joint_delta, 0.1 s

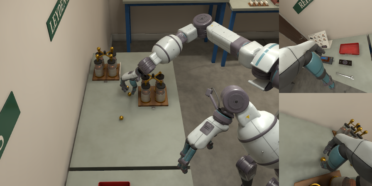R joints 108 101 -95 102 50 -64 85, 507 -821 47, 1 0 -100, 36 -93 1, 33, tips 22 31 153, 30 84 154, 6 84 154. L joints 113 16 -49 97 46 -113 55, 777 -31 402, 0 0 -100, -100 0 0, 119, tips 22 14 152, 30 -130 154, 6 -130 154. Torso joints 388. Base. Camera 1322 352 1243, -46 -60 -65, -79 62 -1

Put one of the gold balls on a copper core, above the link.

R487493488494488519520499t500501500i501500500m500500500 B500500500
